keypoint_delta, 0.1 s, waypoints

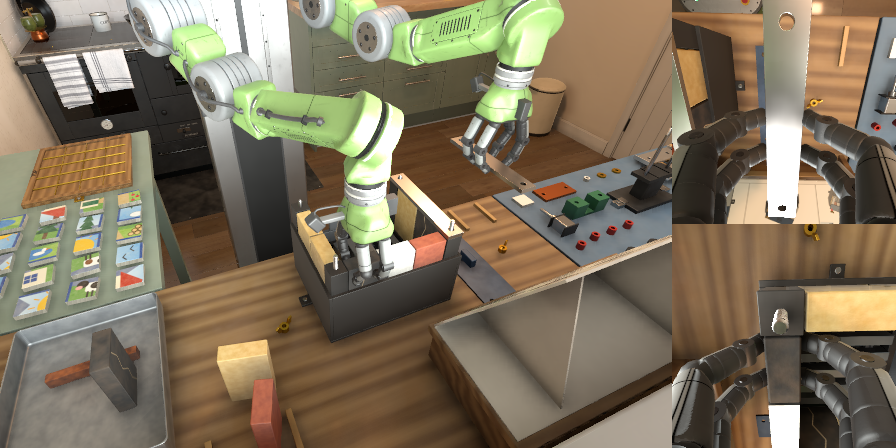R 38 479 461, 0 100 0, -38 0 92, 21, tips 19 -18 145, 18 18 146, -18 18 145, -18 -18 145. L 292 394 663, -1 100 0, 93 1 38, 26, tips 18 21 146, 18 -21 145, -18 -21 146, -18 21 146. Base. Camera 631, -1 64 77, 100 1 0

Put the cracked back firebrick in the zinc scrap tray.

R500490500494500514504500486t500522490i500468483m500468484r500532484 L498499500489500495518500506t500480492i500530486m499530486r500469486 B500500500
